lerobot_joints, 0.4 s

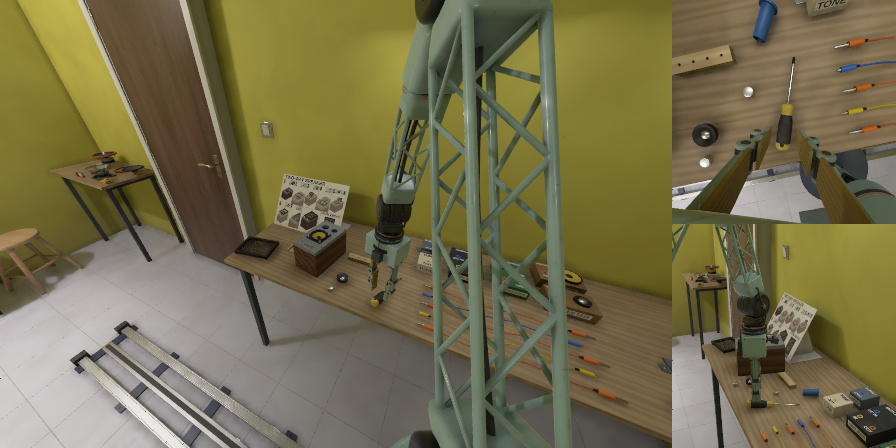R joints 23 29 134 0 17 46, 522 -208 71, 0 0 -100, -94 -35 0, 50. Torso joints 31. Base. Head -24 32. Camera 62 174 722, 77 -34 -54, -40 -92 0
{"j1.pos": 22.9, "j2.pos": 28.9, "j3.pos": 134.1, "j4.pos": 0.2, "j5.pos": 17.0, "j6.pos": 46.3, "grip.pos": 28, "t1.pos": 30.9, "forward.pos": 0.0, "left.pos": 0.0, "turn_left.pos": 0.0, "pan.pos": -23.6, "tilt.pos": 32.5}

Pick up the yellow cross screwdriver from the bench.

{"j1.pos": 22.8, "j2.pos": 32.3, "j3.pos": 134.8, "j4.pos": 0.4, "j5.pos": 12.9, "j6.pos": 45.7, "grip.pos": 28, "t1.pos": 30.9, "forward.pos": -0.1, "left.pos": 0.0, "turn_left.pos": 0.0, "pan.pos": -23.6, "tilt.pos": 32.5}
